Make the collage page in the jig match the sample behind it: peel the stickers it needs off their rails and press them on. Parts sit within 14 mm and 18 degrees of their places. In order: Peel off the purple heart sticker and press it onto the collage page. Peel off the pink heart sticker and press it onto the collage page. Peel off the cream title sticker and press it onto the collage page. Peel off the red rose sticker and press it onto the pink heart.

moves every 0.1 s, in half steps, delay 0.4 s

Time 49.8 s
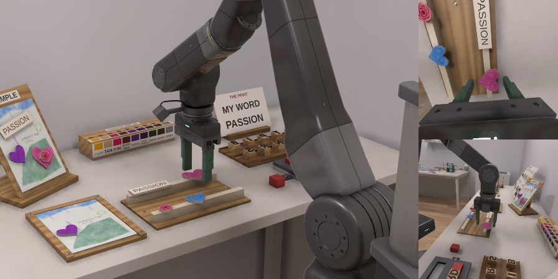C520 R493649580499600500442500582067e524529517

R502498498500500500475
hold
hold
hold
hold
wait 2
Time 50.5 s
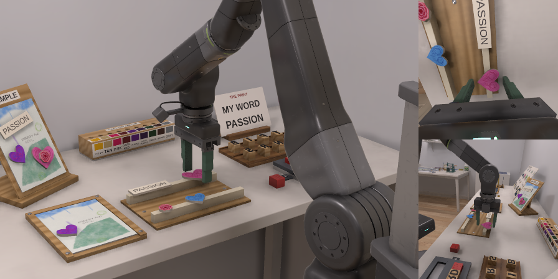C520 R494649580500600500443500582055e523529517

R500498498500500500490
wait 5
R500488496
R494476488
R479470468500504502500
R463474447500506500500
R447480431500506500500
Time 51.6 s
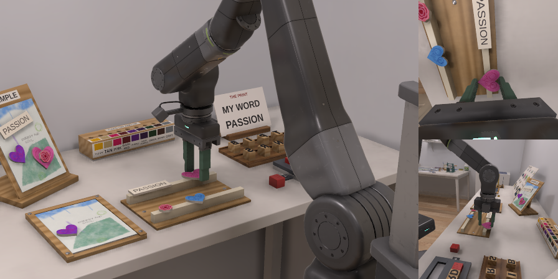C520 R493649580500600500443500582048e523530517

R440486421500508500500
R436490415500510502500
R436496413498510502500
R436498415498510500500
R438502417500510500500
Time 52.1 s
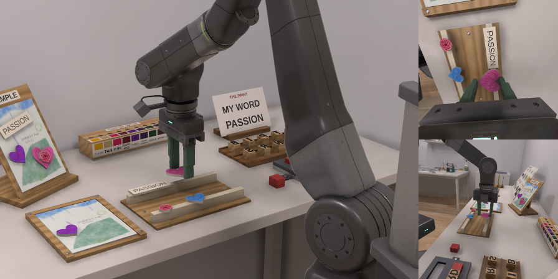C520 R484643568500600500446500584048e524526509

R438506417500510502500
R440510419498510502500
R445514427498510500500
R453516437500510500500
R463518451500510502500
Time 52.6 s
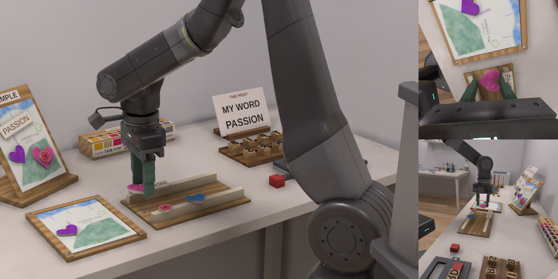C520 R466642545500600501455500589048e519525498

R473520463500508502500
R484518478500506502500
R494516488500504500500
R500510496
hold
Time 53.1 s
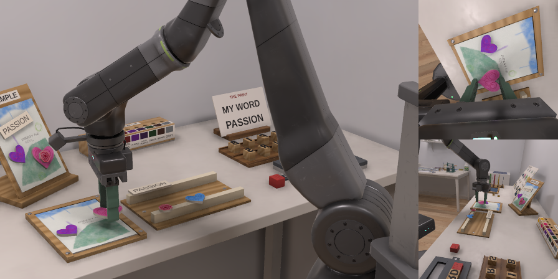C520 R453647527500600501463500593048e512526491

hold
hold
hold
R502506502
R502514502
R502512502
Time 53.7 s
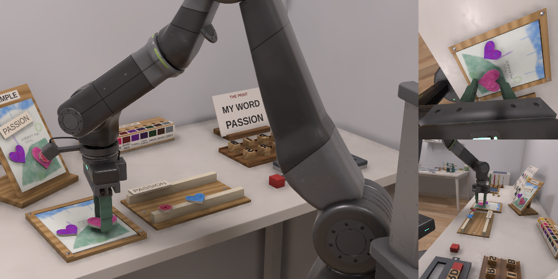C520 R451650525500600501466500594048e509528490

R502506500500500502510
R502502500500500502509
hold
hold
hold
hold
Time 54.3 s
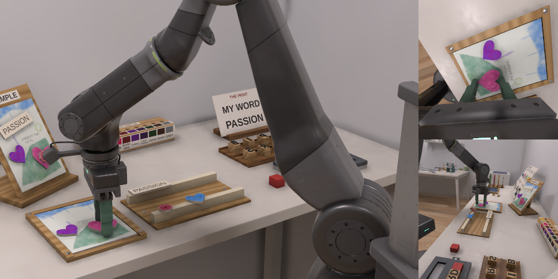C520 R451652525500600500466500594048e507529491

hold
R502494500
R502488500
R502488500
hold
hold
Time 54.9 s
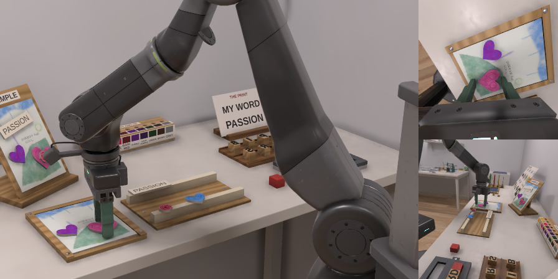C520 R451652525500600500466499594057e507529491

R500498500500500500460
R502498500500500500460
R502500498500500500460
R502500498500500500460
hold
R502498500
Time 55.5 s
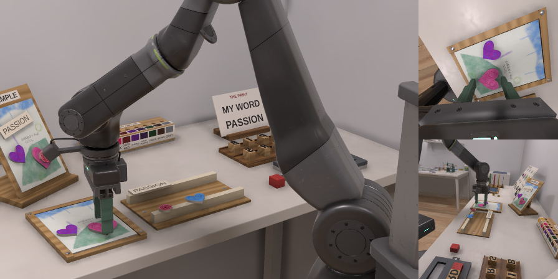C520 R451651525500600500466499594057e508528491

hold
R502502500
R502504500
R502504500
R502502500
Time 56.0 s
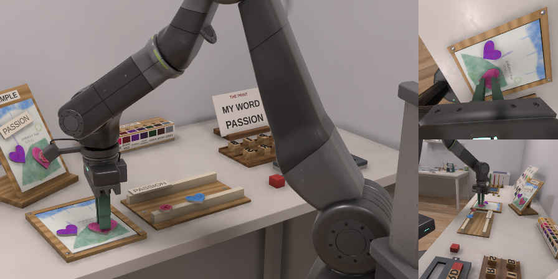C520 R451651525500600500466500594014e508528491

R502502500
hold
R502502500
hold
hold
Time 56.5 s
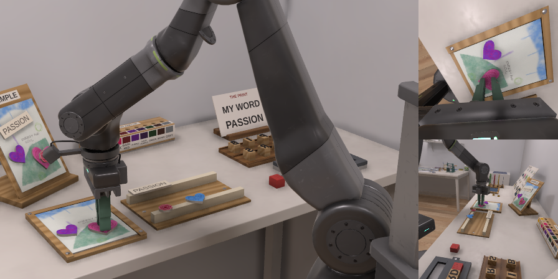C520 R451652525500600500466500594014e508528491

R502498500
R502494500
R502484502
R504476506
R514466524500496500500
R525456544500492500531
R535460569500490500500
R542470585500488500500
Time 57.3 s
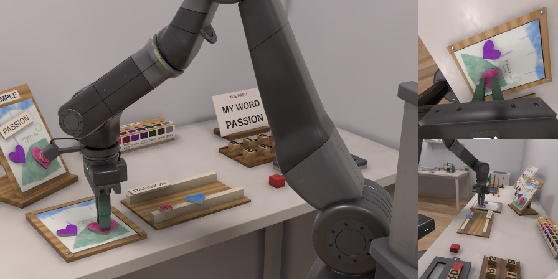C520 R451651526500600500466500594014e508528491

R546486593500486500500
R546498591500486500500
R542510581500486500500
R537516569502486500500
R527524553502486500500
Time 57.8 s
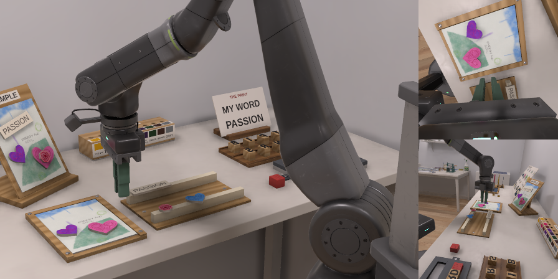C520 R458641540500600500459500591014e516526495

R519528534500488498500
R512526518500490498500
R506520508502494500500
hold
R502502498
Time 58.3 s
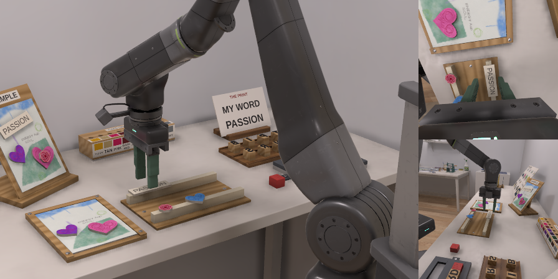C520 R468645561500600500446500584045e516528506

hold
hold
R502498498500500500475
hold
hold
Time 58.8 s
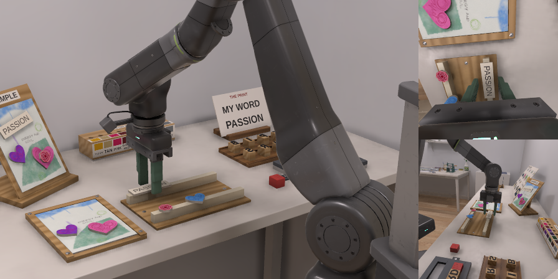C520 R469649563500600500443500582045e514530509

R502498500
hold
hold
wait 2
R498486496500500500491
R492474492
